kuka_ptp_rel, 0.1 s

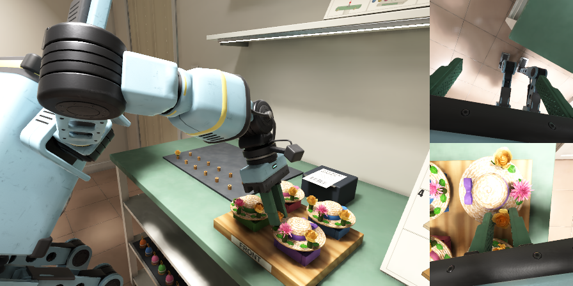R joints 77 129 -59 115 91 -68 90, 257 -677 98, 0 -36 -93, -100 3 -1, 24. L joints 145 53 -73 129 -61 106 -98, 366 215 205, 0 0 -100, 0 -100 0, 110. Torso joints 257. Base. Camera -188 -855 407, 75 58 -31, 61 -79 0

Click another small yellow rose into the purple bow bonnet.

R: PTP_REL {A1 -0.03, A2 -0.10, A3 -0.25, A4 0.08, A5 -0.22, A6 0.23, A7 0.19}
R: GRIP(0.1)
